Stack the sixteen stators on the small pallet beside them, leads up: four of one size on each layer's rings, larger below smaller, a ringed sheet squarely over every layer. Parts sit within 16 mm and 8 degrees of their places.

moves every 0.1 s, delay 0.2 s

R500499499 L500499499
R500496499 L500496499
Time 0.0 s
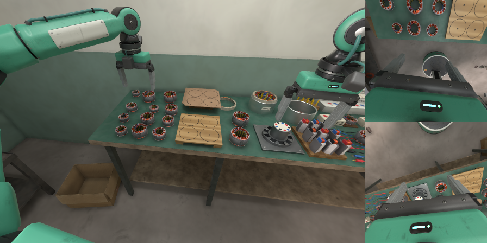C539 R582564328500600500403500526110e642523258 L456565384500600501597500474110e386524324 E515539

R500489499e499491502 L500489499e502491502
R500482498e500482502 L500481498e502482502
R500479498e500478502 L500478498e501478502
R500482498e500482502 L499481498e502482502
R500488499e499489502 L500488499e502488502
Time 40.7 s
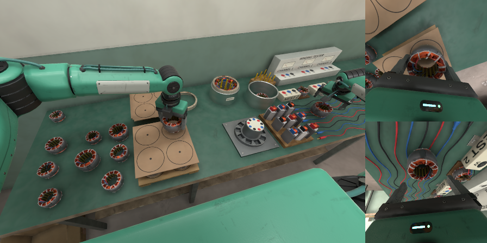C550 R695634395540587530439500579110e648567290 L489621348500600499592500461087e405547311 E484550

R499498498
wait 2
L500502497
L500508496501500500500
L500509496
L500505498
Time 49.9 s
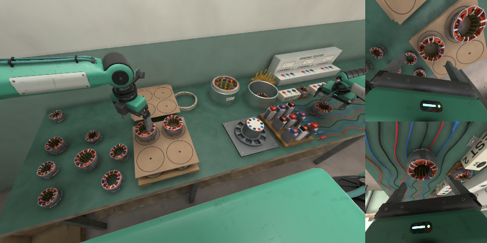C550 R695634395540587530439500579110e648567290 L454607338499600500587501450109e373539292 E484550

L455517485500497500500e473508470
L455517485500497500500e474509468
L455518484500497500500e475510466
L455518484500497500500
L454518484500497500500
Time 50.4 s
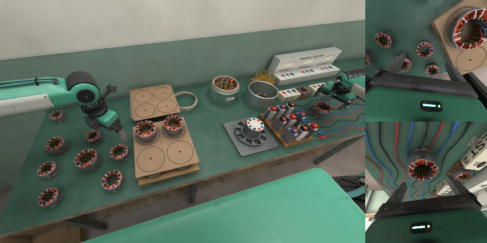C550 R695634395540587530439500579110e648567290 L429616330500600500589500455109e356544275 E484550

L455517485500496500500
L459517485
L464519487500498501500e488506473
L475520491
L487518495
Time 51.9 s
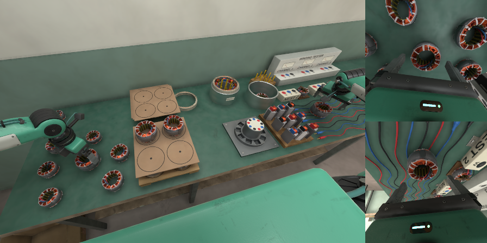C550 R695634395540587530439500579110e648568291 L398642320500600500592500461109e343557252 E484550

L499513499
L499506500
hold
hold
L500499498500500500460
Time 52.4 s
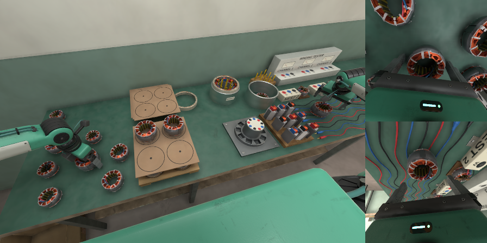C550 R695633395540587530439500579110e648567290 L398650320500600500592500461109e343559253 E484550

L500500499500500500460
L499500499500500500460
hold
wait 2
L500499499500500500460
L500499499500500499490
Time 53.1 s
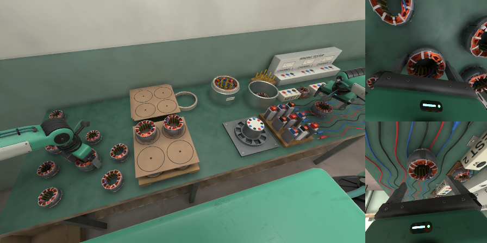C550 R695633395540587530439500579110e648567290 L398650320500600500592500461086e344559253 E484550

L500497499500500499490
L503485499500500500490
L508470498
L520460498
L534456496e505483513
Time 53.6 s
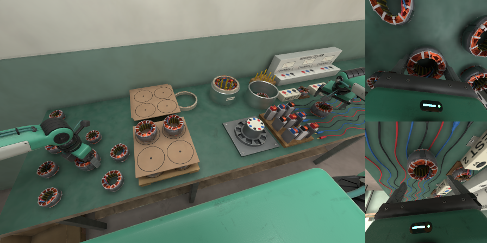C550 R695633395540587530439500579110e649567290 L399648319500600499592500461086e344558253 E484550

L543461496e510483523
L547468496e514487529
L549473495e516488532
L549473495e518488533
L548473495e521488534
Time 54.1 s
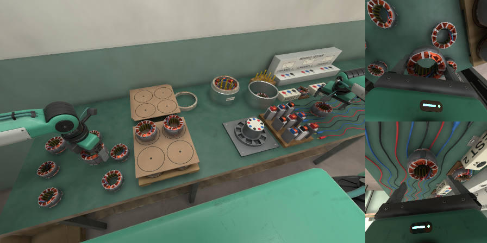C550 R695633395540587530439500579110e649567290 L417629318500600500592500462086e347551261 E484550

L548473494e525488535
L548472495e528485535
L548475494e531486535
L549479494e536488536
L547486494e537492534
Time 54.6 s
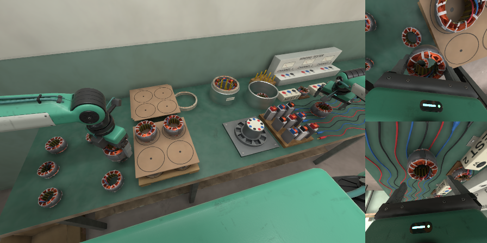C550 R695634395540587530439500579110e648567290 L444617315500600500592500462086e360544280 E484550

L540499495e533500529
L530511496e527507523
L516519497e518513515
L506519498e509513508
L500511499e504507503
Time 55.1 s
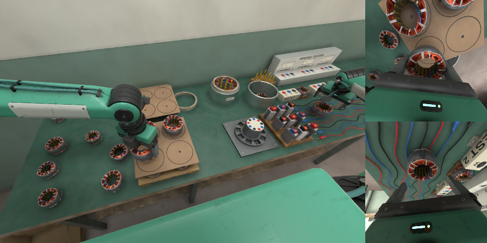C550 R695634395540587530439500579110e648567290 L468616313500600499592500461086e378544297 E484550

Le500501500
hold
L500495498
R500500498 L500497498
R500506496 L500503498501499500500
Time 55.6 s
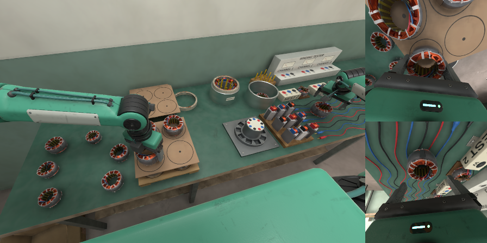C550 R695633395540587530439500579110e648567290 L469621313500600500592499461086e379546298 E484550

R501514494 L499509498
R501520495 L499509498
R500523496 L499506498
R499521498 L500502499
R499516498 L500502499500500500518
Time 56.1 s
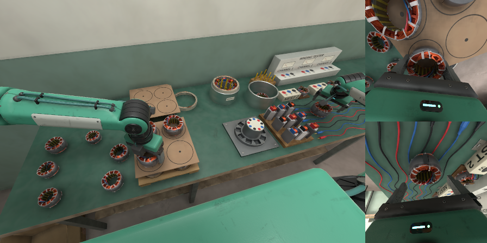C550 R696640394540587530439500579110e648569290 L469625312500600500593500462086e379548299 E484550

R500510498
R500505499
R499501499
hold
R499498499500500500460
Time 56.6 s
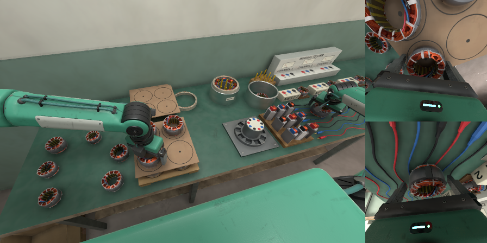C550 R696648394540587530439500579110e647572292 L469626313500600500593500462104e379549299 E484550

R499498499500500500460
R499498499501500500460
R500498498501500500490
R500495498500500500490 L499496498
R499483497500500500490 L499482498
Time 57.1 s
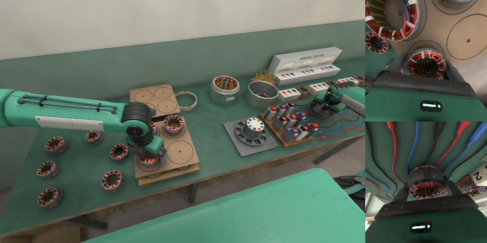C550 R695648394540587531439500579087e647572292 L469627313500600500593500462104e379549299 E484550

R497468497 L499467499e500477497
R490452494 L497460500e500476496
R480444490 L494461503501500499500e495480493
R471448487 L487471511501497495500
R463457486 L481482519502495491460
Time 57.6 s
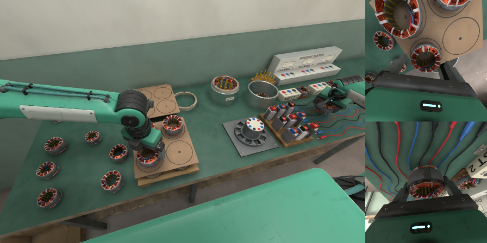C550 R692636392540587530439500579087e650563285 L468613313500600500593500462104e376540296 E484550

R457467484500499500500 L479491523503493487460
R454474482500498500500 L480497523503491485460
R452480480500498500500 L481501522503491484460
R450484480501498500500 L481504522503491484474
R449489480501498500500e502494491 L481506522502492484500
